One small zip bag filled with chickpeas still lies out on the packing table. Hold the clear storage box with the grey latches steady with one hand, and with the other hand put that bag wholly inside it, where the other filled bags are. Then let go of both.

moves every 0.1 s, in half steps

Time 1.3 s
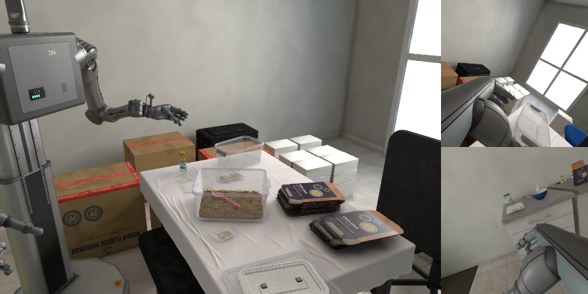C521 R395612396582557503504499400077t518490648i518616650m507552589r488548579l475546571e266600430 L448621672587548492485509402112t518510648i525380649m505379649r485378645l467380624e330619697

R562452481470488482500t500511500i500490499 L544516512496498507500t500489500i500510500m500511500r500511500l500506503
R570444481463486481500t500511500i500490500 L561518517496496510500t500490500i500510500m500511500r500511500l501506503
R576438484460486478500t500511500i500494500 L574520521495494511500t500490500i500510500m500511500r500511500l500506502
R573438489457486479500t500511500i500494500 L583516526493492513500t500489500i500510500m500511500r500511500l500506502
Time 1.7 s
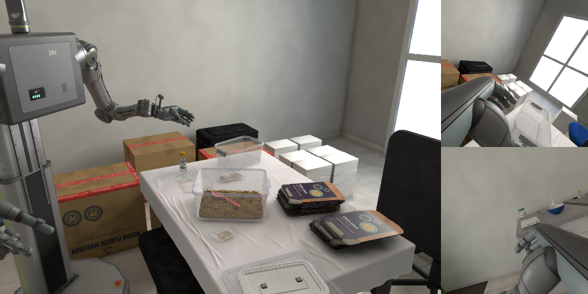C521 R408603392588547499511477403055t518506648i518604649m507552589r488548579l475546571e274604430 L459625674585552492487506401083t518495648i525395650m505394649r485394645l467390628e341618700

R573438495456486480500t500501500i500498500 L586512532493490513500t500489500i500510500m500511500r500511500l500508502
R572440502453486483500t500511500i500485500m500500497r500500498l500500498 L584504536495488511500t500496500i500501500m500501500r500505500l500507501
R571442507454486484500t499500500i500498500m500500499r500500499l500500499 L583496537495486511500t501481498i500508499m500505499r500504500l500507501
R571446512453486486500t500504500r500499500 L582488539495486511500t500501500i500501500m500502500r500501500l500502500
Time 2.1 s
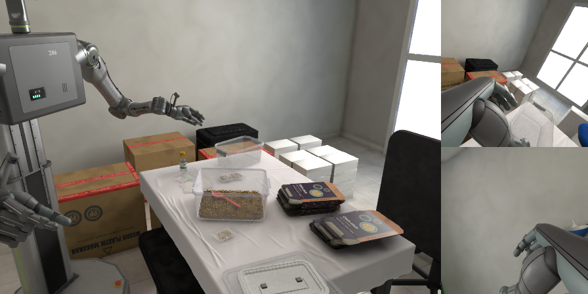C521 R421593392592538495516451414044t518512648i518595649m507552587r488548578l474546570e285609432 L474626680582558496494501400061t518481648i525403649m505401649r485402645l467399630e359613704

R570450516454486487500t500499500i500505500r500500501l500500501 L582480542495484511500t500501500i500500499m500501500l500502500
R570454522453488489500 L578472543495484511500t499506500i500499500m500501500
R570458528454488490500 L575464546496482510500
R569460535453486491500 L569458546495482509500m500501500
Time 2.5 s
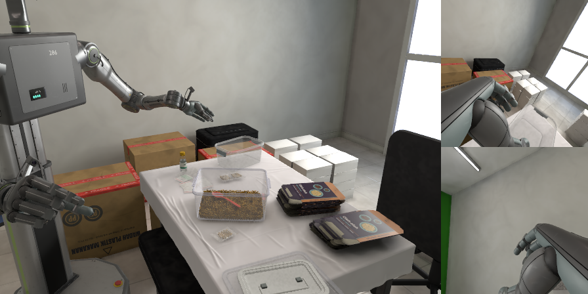C521 R433585395595531493518429432046t518512648i518599649m507552588r488548579l474546571e297613435 L487623687578563501503498400064t518485648i525403649m505403649r485402645l467400630e376606707

R569464541452486493500l501500500 L565452548495480509500
R569468543453486494500 L561446549493480507500
R569474549453486497500 L557440548495480506500
R571476553453484497500 L551436548493480504500
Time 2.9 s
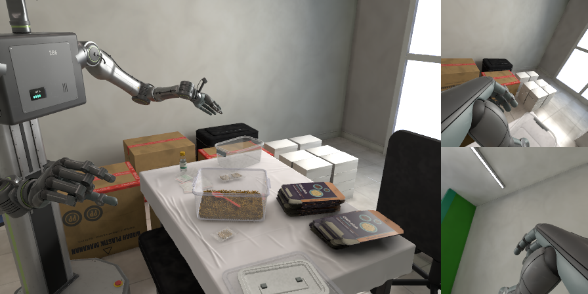C521 R445580402596527493521413455046t518512648i518599649m507552588r488548579l475546571e309615438 L497614695575566507514495401064t518485648i525403649m505403649r485402645l467400630e390596710

R571480559453484497500 L547432547493478504500
R570484563453484497500 L542428546492478503500
R570490566453484500500 L538426544490478505500
R570494569453482503500 L532422544490478505500
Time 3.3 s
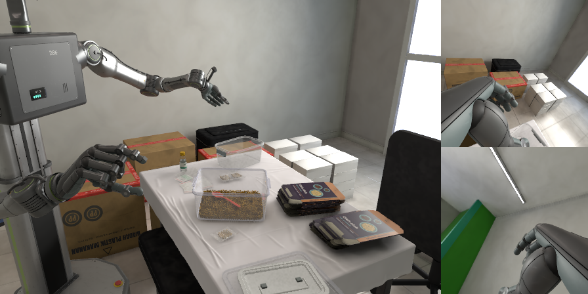C521 R458577413597524494523404482046t518512648i518599649m507552588r488548579l475546571e321615441 L505603703572568513527490404064t518485648i525403649m505403649r485402645l467400630e400585711

R569498573453482503500 L528418546490478502500
R566502576453482503500 L524416545490478502500
R566506579455480501500 L518416542489478500500
R563508582455480504500 L514418538489480500500
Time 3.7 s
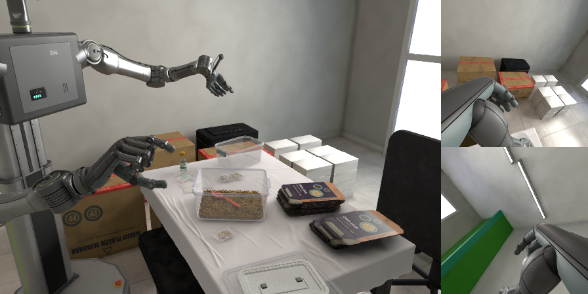C521 R469578426597524498524404510046t518512648i518599649m507552588r488548579l475546571e333615445 L509590711569570518539484409064t518485648i525403649m505403649r485402645l467400630e408573712

R563510585455478504500 L508424532489482500500
R560514587456478505500 L505436527492484500500
R558516588456478505500 L502448521492488500500
R555520590456476505500 L499464513494492500500
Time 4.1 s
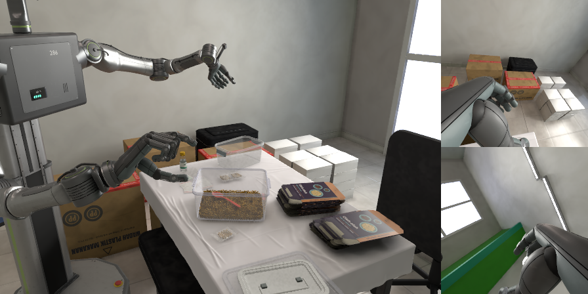C521 R480581441596527502524410537046t518512648i518599649m507552588r488548579l475546571e345612450 L511581716567571520547480414064t518485648i525403649m505403649r485402645l467400630e413564713

R552522591456476505500
R548526592458474507500 L496490502
R545526592459474505500
R539528592459472505500
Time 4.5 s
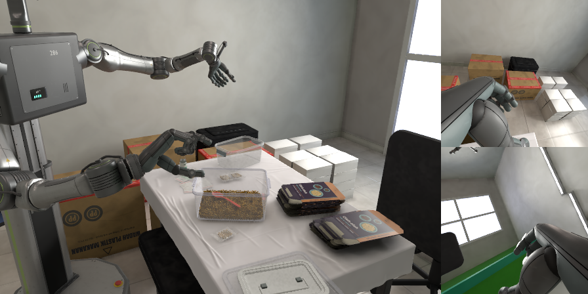C521 R489586457595531509519423561046t518512648i518599649m507552588r488548579l475546571e355609455 L511579716567572520548479415064t518485648i525403649m505403649r485402645l467400630e413562713

R537530592461472507500
R532532591459470508500
R528532593459470508500
R522532590461470507500
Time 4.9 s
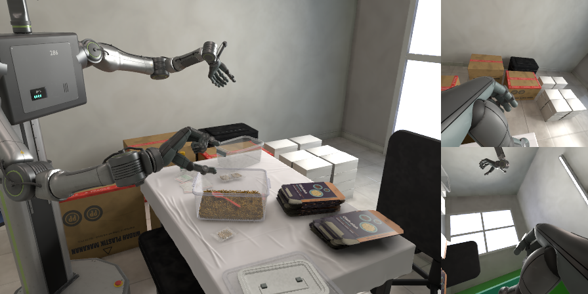C521 R495592472591537516510441580046t518512648i518599649m507552588r488548579l475546571e365605461 L511579716567572520548479415064t518485648i525403649m505403649r485402645l467400630e413562713

R517534590462468508500
R512534586462468508500
R509532586463466510500
R505532582463466510500
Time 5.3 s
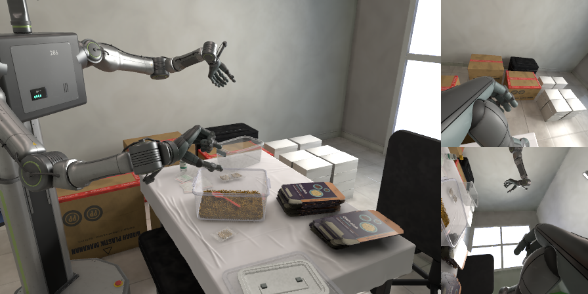C521 R497598487586545523497459591046t518512648i518599649m507552588r488548579l475546571e374600467 L511579716567572520548479415064t518485648i525403649m505403649r485402645l467400630e413562713

R501532581463466510500
R495532578466466509500
R489532575466466509500
R485528571468464511500
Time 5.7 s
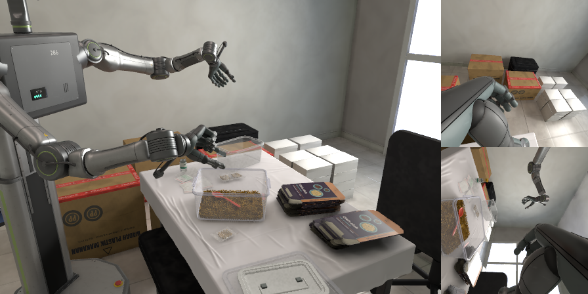C521 R497605501579554529480478595046t518512648i518599649m507552588r488548579l475546571e382595473 L511579716567572520548479415064t518485648i525403649m505403649r485402645l467400630e413562713

R481528567466464512500
R478526564466464512500
R475524559469464512500
R473520552472466512500
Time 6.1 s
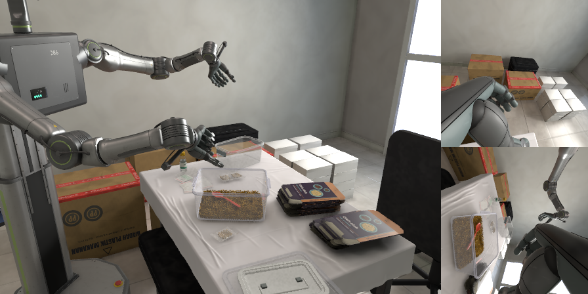C521 R493610512568565533461493592046t518512648i518599649m507552588r488548579l475546571e388589480 L511579716567572520548479415064t518485648i525403649m505403649r485402645l467400630e413562713

R476514543476470511500
R480510530483480509500
R486504515490488505500
hold
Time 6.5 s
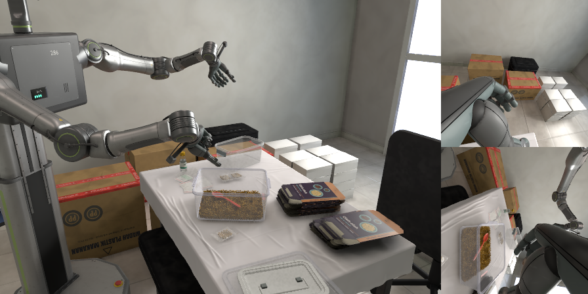C521 R491612517562571534451500587046t518512648i518599649m507552588r488548579l475546571e392585485 L511579716567572520548479415064t518485648i525403649m505403649r485402645l467400630e413562713

hold
hold
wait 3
R494496500 L494494500
R493496499 L493494499
